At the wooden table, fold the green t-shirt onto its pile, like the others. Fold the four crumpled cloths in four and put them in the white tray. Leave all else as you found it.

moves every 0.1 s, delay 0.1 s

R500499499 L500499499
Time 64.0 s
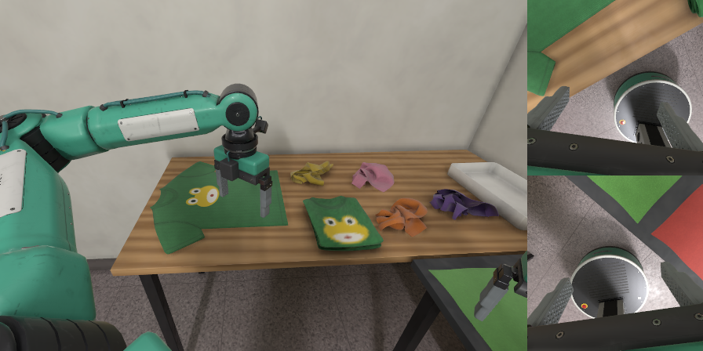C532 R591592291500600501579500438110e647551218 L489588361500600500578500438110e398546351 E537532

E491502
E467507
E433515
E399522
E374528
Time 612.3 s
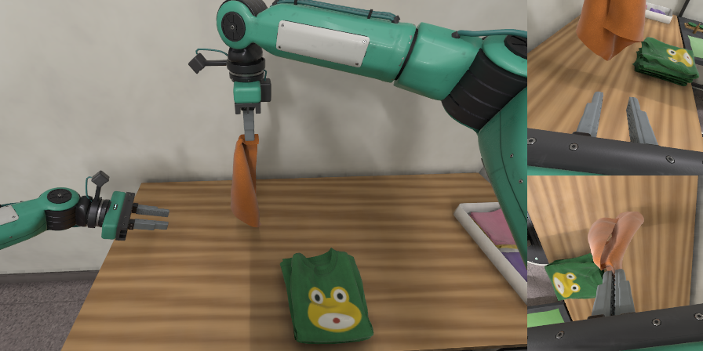C541 R493573368500600500496500600002e577529329 L442622352590540519521500402030e345572266 E497540

hold
hold
hold
hold
hold
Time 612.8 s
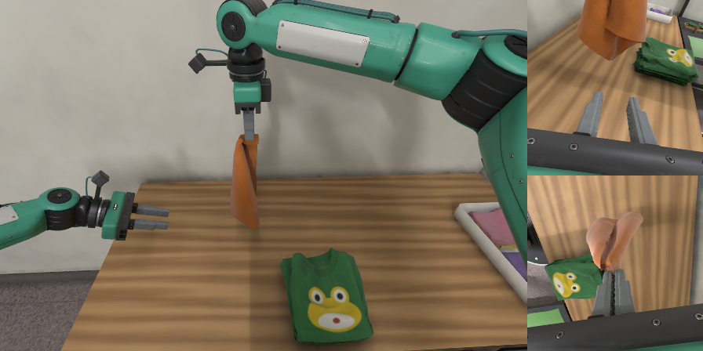C541 R493573368500600500496500600002e577529329 L442622352590540519521500402030e345572266 E497540

hold
hold
hold
hold
hold
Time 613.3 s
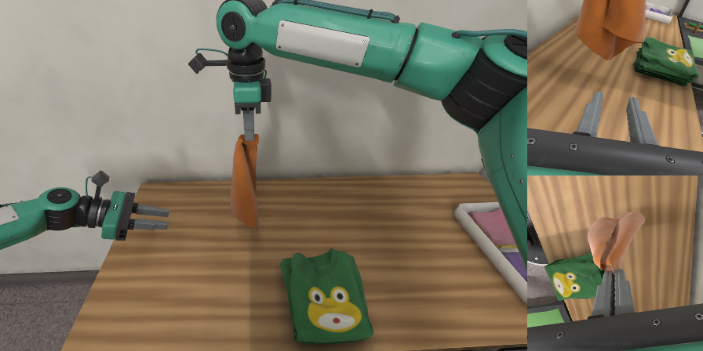C541 R493573368500600500496500600002e577529329 L442622352590540519521500402030e345572266 E497540

hold
hold
hold
hold
R501499498500495500500
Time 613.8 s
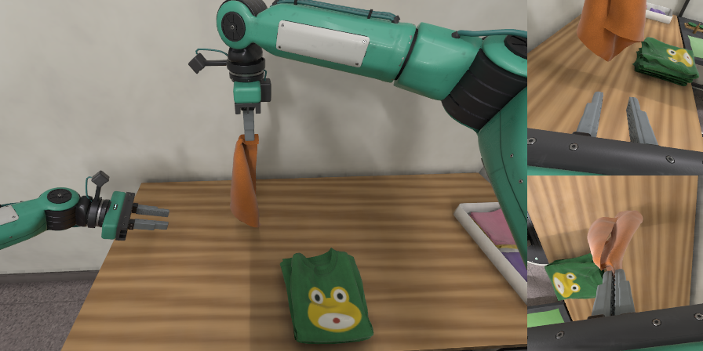C541 R493573368500600500496500600002e577529329 L442622352590540519521500402030e345572266 E497540

R501499498500489500500
R500499498500487500500
R500499498500487500500
R500499498500487500500
R499499498500486501500e497502501
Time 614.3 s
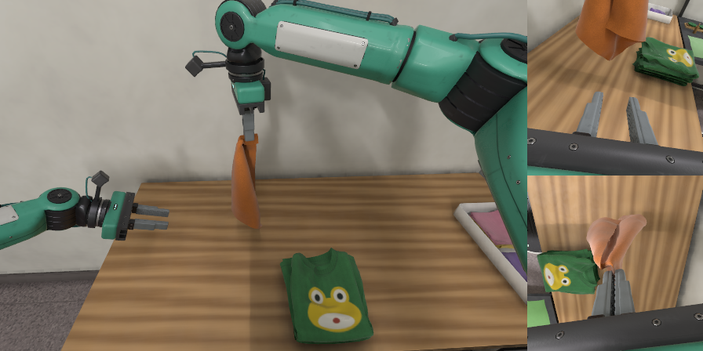C541 R493573368501600500475500597002e577531329 L442622352590540519521500402030e345572266 E497540

R499499497500486501500
R499499497500487500500
R498499497500487500500
R497499497500487500500
R498499497500487500500
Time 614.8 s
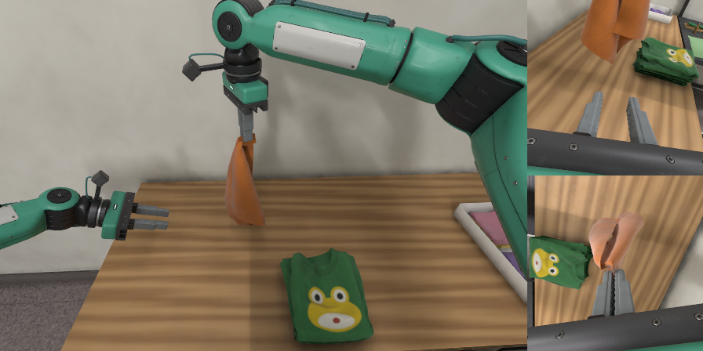C541 R491573367500600500452500588002e576531329 L442622352590540519521500402030e345572266 E497540

R498499497500486500500e496499500
R498500497500486500500
R497499497500487500500
R497499497500487501500
R498499497500487501500
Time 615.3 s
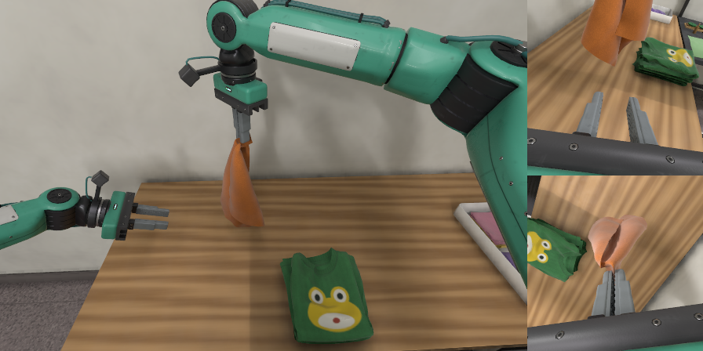C541 R489573366500600500432500573002e574532330 L442622352590540519521500402030e345572266 E497540

R498500496500487500500
R498499496500486500500
R498499497500486500500
R498499497500487500500
R498499497500487500500
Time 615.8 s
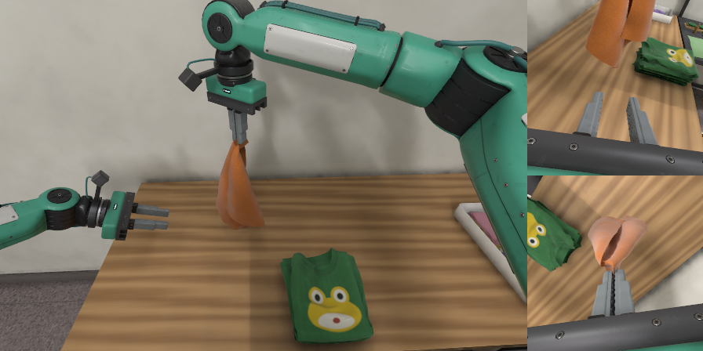C541 R488573365500600500416501555002e573533330 L442622352590540519521500402030e345572266 E497540

R498499497500487500500
R498499497500487501500
R499499498500487501500e498500500
R500499498500486500500
R500499498500487500500
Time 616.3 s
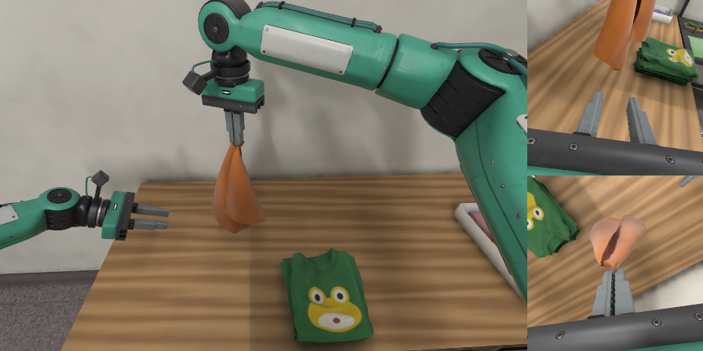C541 R486573364500600500406500533002e572533330 L442622352590540519521500402030e345572266 E497540

R500499498500487500500
R500499499500488500500
R501499499500492500500
hold
hold
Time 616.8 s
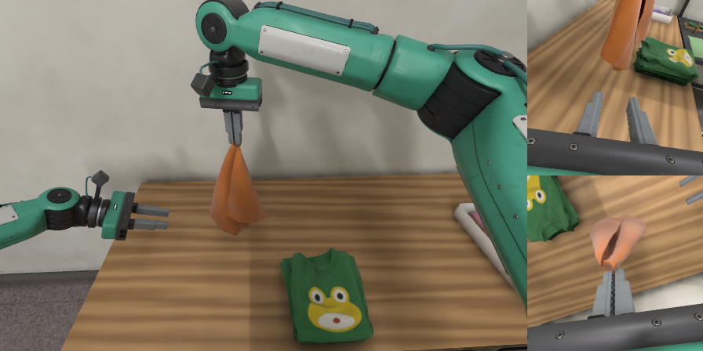C541 R486573364501600500401501517002e571534331 L442622352590540519521500402030e345572266 E497540

hold
hold
hold
R502499498
hold
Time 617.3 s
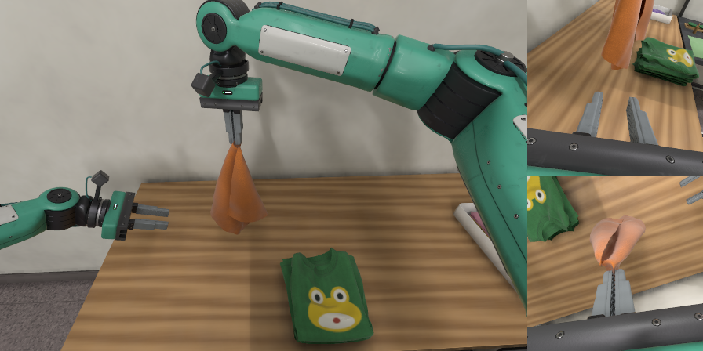C541 R486573364501600500402501517002e572534331 L442622352590540519521500402030e345572266 E497540

hold
hold
hold
hold
hold
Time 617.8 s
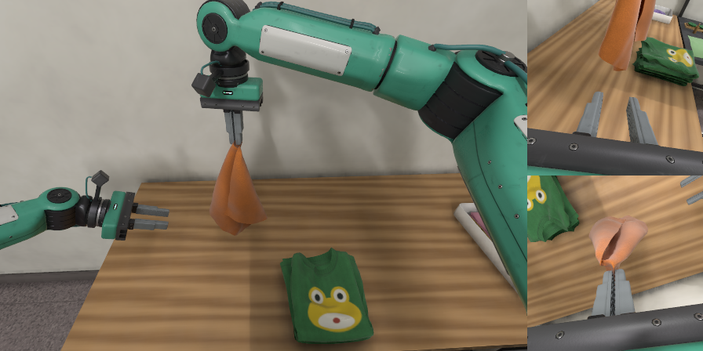C541 R486573364501600500402501517002e572534331 L442622352590540519521500402030e345572266 E497540

hold
hold
hold
hold
hold
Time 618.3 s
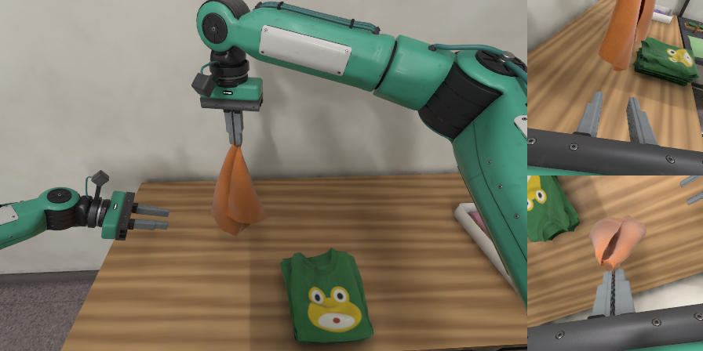C541 R486573364501600500402501517002e572534331 L442622352590540519521500402030e345572266 E497540

hold
hold
hold
hold
hold
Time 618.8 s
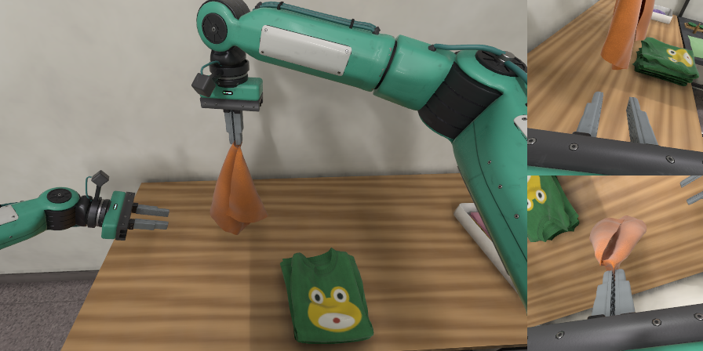C541 R486573364501600500402501517002e572534331 L442622352590540519521500402030e345572266 E497540

hold
hold
hold
hold
hold
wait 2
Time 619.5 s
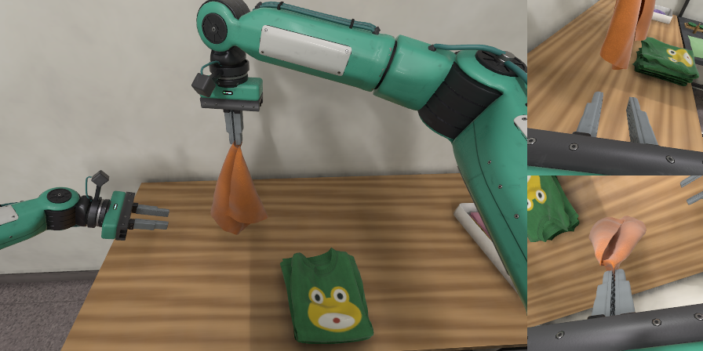C541 R486573364501600500402501517002e572534331 L442622352590540519521500402030e345572266 E497540

hold
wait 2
R501499499504500500500
R501499499507501499500
R502499498508502498500
R502498498508503498500
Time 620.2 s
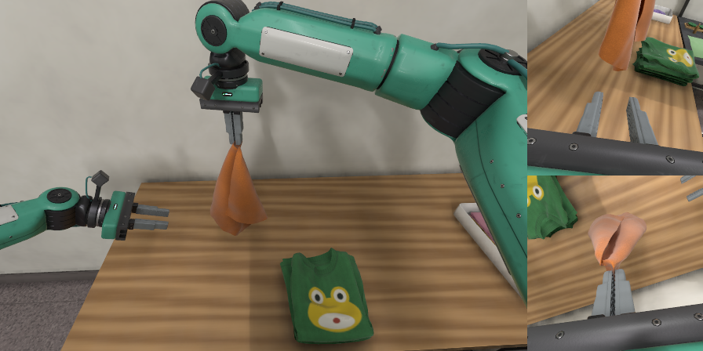C541 R486573364502600506402501519002e572533330 L442622352590540519521500402030e345572266 E497540

R502499499508502498500
R502499499507502498500
R502499499507502498500
R501499499508502498500e497492498
R501499499508503498500
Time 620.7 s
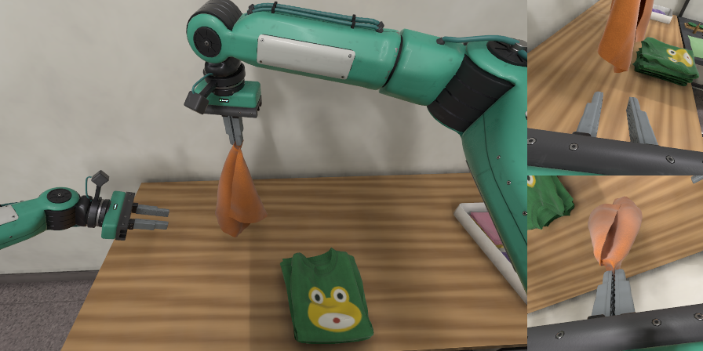C541 R487573364506598519403502523002e573530329 L442622352590540519521500402030e345572266 E497540

R502499498508503498500
R502499498508502498500
R502499499508502498500
R502499499507503498500
R502499499507503497500
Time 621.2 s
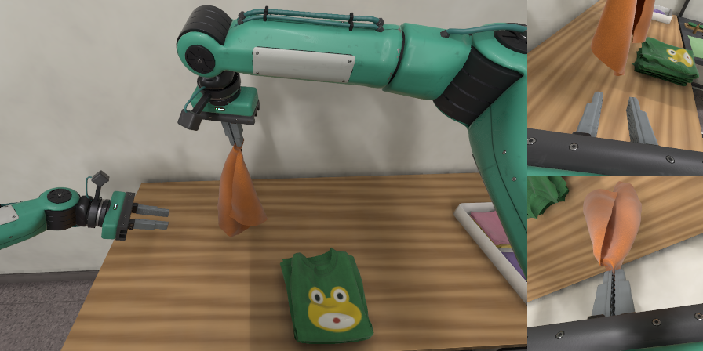C541 R487573364511594533404502528002e572526328 L442622352590540519521500402030e345572266 E497540

R502499499508502497500
R502499499508502498500
R502498499508502498500
R502498499508503498500
R502499498508503498500
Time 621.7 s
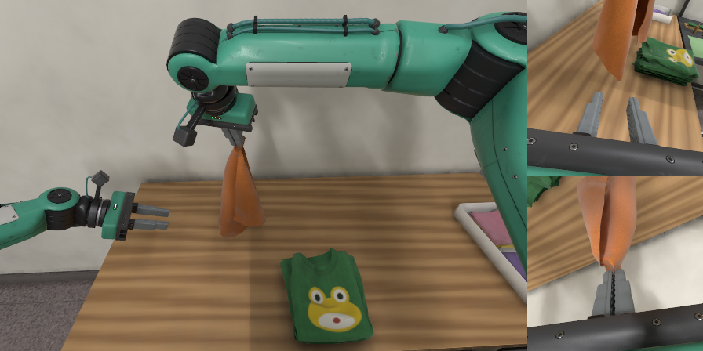C541 R487573364517588545405502532002e570523327 L442622352590540519521500402030e345572266 E497540

R502499499508502498500
R502499499508502498500e493494498
R501499499508503498500
R501499499508503498500
R501499498507502498500
